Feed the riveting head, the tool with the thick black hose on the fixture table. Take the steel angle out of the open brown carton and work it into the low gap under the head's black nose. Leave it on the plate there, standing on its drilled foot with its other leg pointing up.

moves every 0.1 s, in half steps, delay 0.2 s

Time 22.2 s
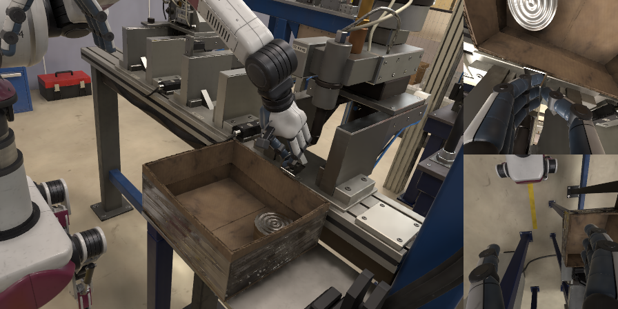C529 R436543398500600500576500565126t500425645i523574647m500574647r477574647e357479388 L546598423535590526421514560000t500509645i523495646m500493647r477493646e465509446

L524520520
L520518518
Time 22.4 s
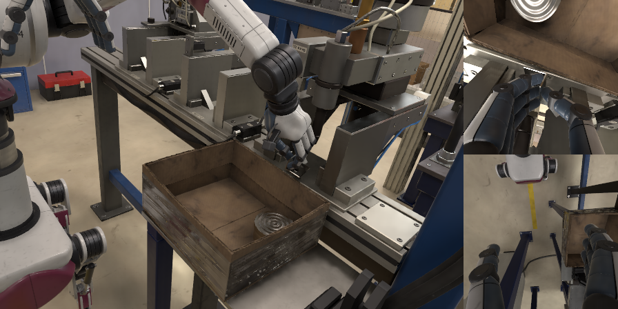C529 R436543398500600500576500565126t500425645i523574647m500574647r477574647e357479388 L549600426535590526421514560000t500509645i523495646m500493647r477493646e468511447

L515516514
L513514511
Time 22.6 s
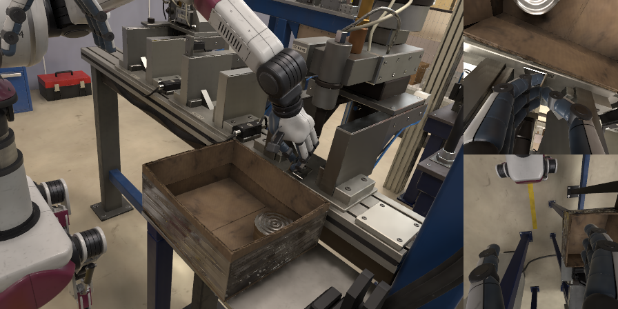C529 R436543398500600500576500565126t500425645i523574647m500574647r477574647e357479388 L551603428535590526421514560000t500509645i523495646m500493647r477493646e470513448

L509512509
L506510505
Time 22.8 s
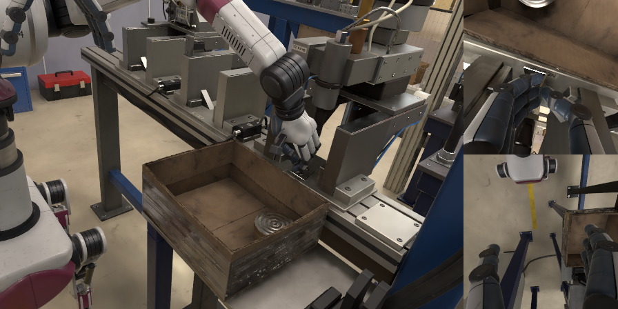C529 R436543398500600500576500565126t500425645i523574647m500574647r477574647e357479388 L553604429535590526421514560000t500509645i523495646m500493647r477493646e471515449

L504508502
hold
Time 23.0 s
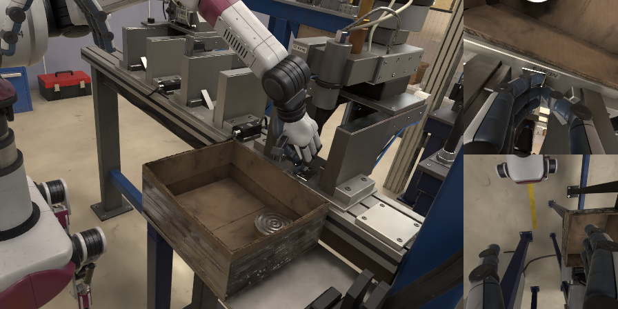C529 R436543398500600500576500565126t500425645i523574647m500574647r477574647e357479388 L554606430535590526421514560000t500510645i523495646m500494647r477493646e472516449

Li500502499
L501504502
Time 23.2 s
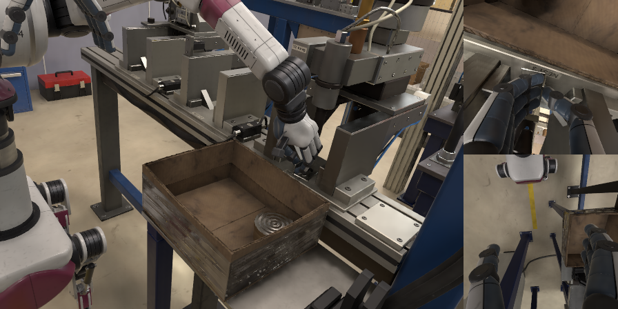C529 R436543398500600500576500565126t500425645i523574647m500574647r477574647e357479388 L555606431536590526421514560000t500510645i523496646m500494646r477493646e472517449

hold
Lt500492497i500502500m500505498r500503499
L500502500t500497499i500501500m500502499r500501499
Lt500501500i500499500m500499500r500499500
L500500500t500502500i500498500m500498500r500498500
Lt500503500i500496500m500497500r500496500
L498496497t500504500i500495500m500496500r500495500
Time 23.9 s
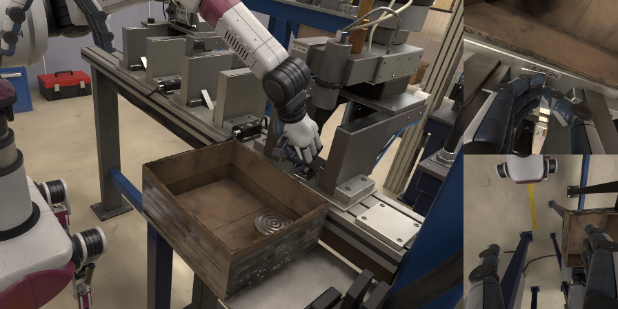C529 R436543398500600500576500565126t500425645i523574647m500574647r477574647e357479388 L555606431536590526421514560001t500511645i523495645m500493647r477492646e472517449

L494492495t500512500i500486501m500487500r500487500
L485486489t500519500i500482501m500483500r500482500
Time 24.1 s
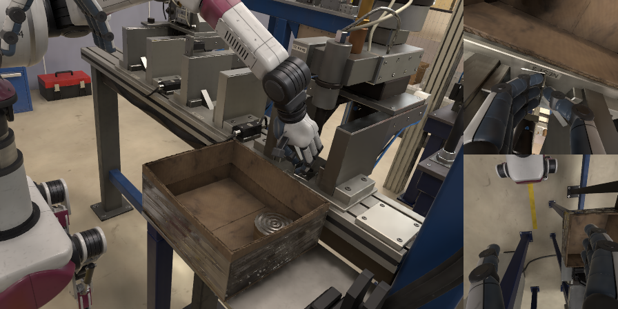C529 R436543398500600500576500565126t500425645i523574647m500574647r477574647e357479388 L555606431535590526421514560004t500513645i523493646m500491647r477490646e472516449

L475480483t500519500i500481501m500482500r500481500
L467470475i500484500m500485500r500486500
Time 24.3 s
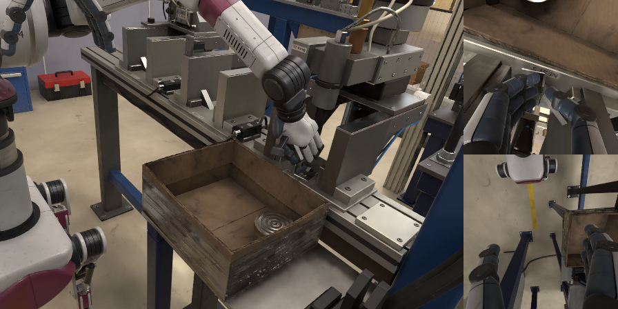C529 R436543398500600500576500565126t500425645i523574647m500574647r477574647e357479388 L554605430535590526421514560015t500518645i523486646m500485647r477484646e472516449

L459462468m500490500
L451452459
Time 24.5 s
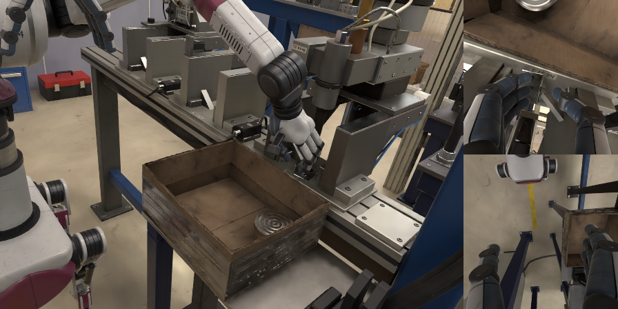C529 R436543398500600500576500565126t500425645i523574647m500574647r477574647e357479388 L551603428536590526421514560037t500529645i523475647m500475647r477473646e470513448

L446444453
L444440449
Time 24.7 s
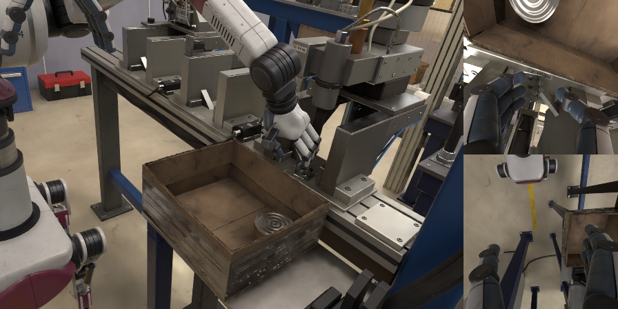C529 R436543398500600500576500565126t500425645i523574647m500574647r477574647e357479388 L546598424536590526421514560047t500534645i523469646m500468647r477468646e466510447

L444440449
L447446454
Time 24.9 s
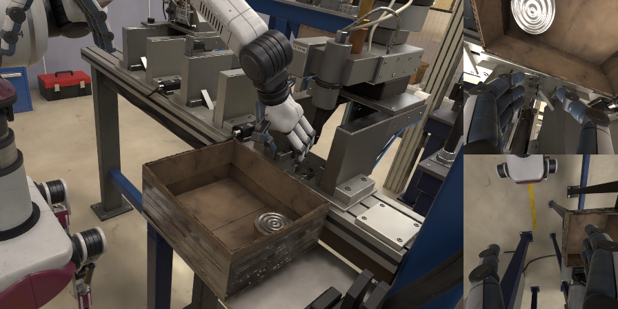C529 R436543398500600500576500565126t500425645i523574647m500574647r477574647e357479388 L540592419536590525421514560049t500534645i523467646m500467647r477467646e462505445

L457454462
L470468472
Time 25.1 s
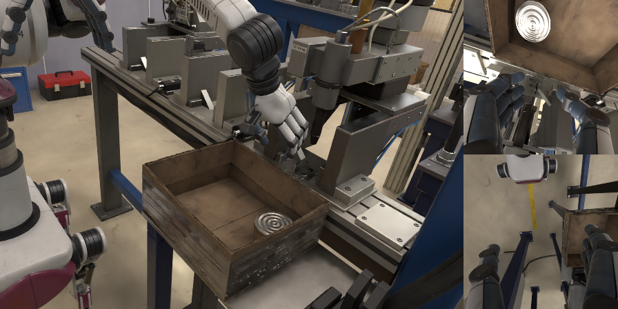C529 R436543398500600500576500565126t500425645i523574647m500574647r477574647e357479388 L534585413536590525421514560050t500534645i523467646m500467647r477467646e457501443

L483482483
L493492493
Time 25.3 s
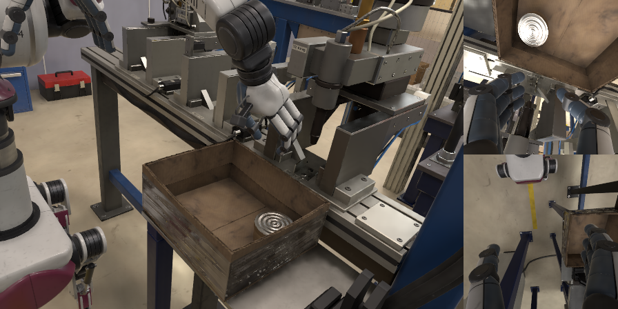C529 R436543398500600500576500565126t500425645i523574647m500574647r477574647e357479388 L530581409536590526421514560050t500534645i523467646m500467647r477467646e453499441

hold
hold
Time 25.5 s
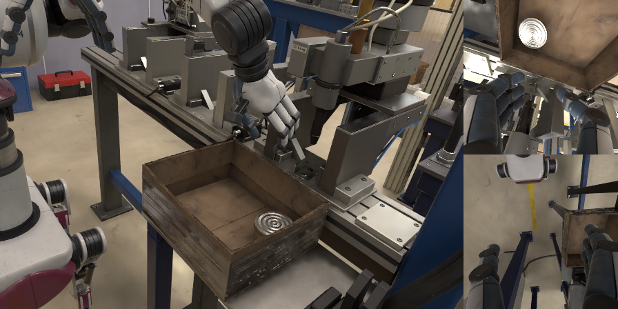C529 R436543398500600500576500565126t500425645i523574647m500574647r477574647e357479388 L528580408536590526421514560050t500534645i523467646m500467647r477467646e451498441

L500500500
hold
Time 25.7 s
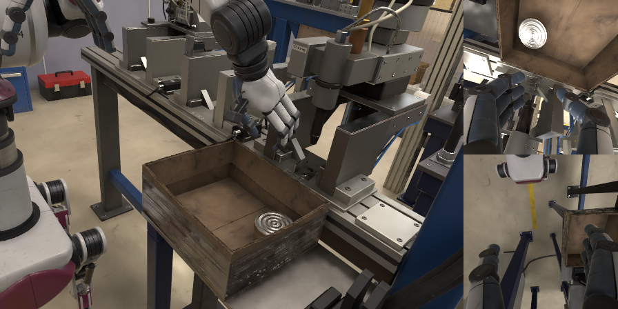C529 R436543398500600500576500565126t500425645i523574647m500574647r477574647e357479388 L528579408535590526421514560050t500534645i523467646m500467647r477467646e451498441

hold
hold
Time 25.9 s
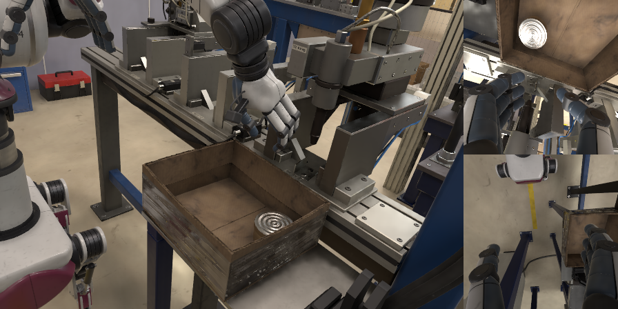C529 R436543398500600500576500565126t500425645i523574647m500574647r477574647e357479388 L528579408535590526421514560050t500534645i523467646m500467647r477467646e451498441

hold
hold
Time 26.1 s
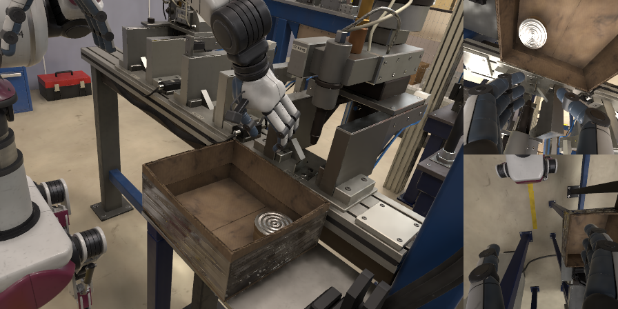C529 R436543398500600500576500565126t500425645i523574647m500574647r477574647e357479388 L528579408535590526421514560050t500534645i523467646m500467647r477467646e451498441

hold
hold
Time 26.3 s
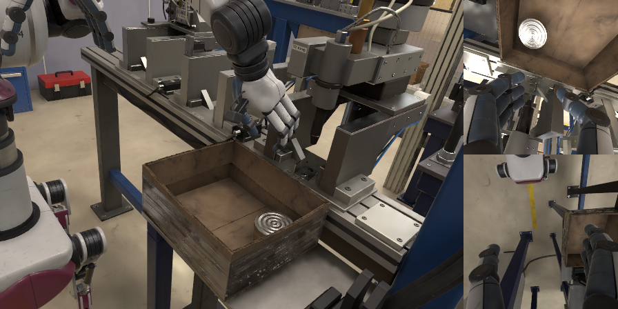C529 R436543398500600500576500565126t500425645i523574647m500574647r477574647e357479388 L528579408535590526421514560050t500534645i523467646m500467647r477467646e451498441

done
